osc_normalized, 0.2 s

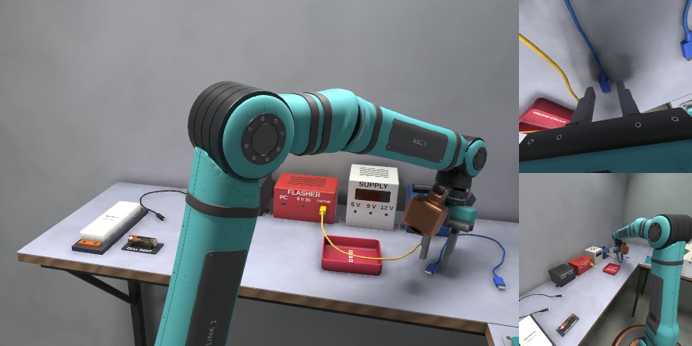R 581 -323 30, -30 6 -95, -21 -98 0, 36. Camera -344 -370 543, 83 42 -36, 45 -89 0

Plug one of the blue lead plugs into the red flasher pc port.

[-0.013, 0.000, -0.036, 0.000, 0.000, 0.000, 0.35]
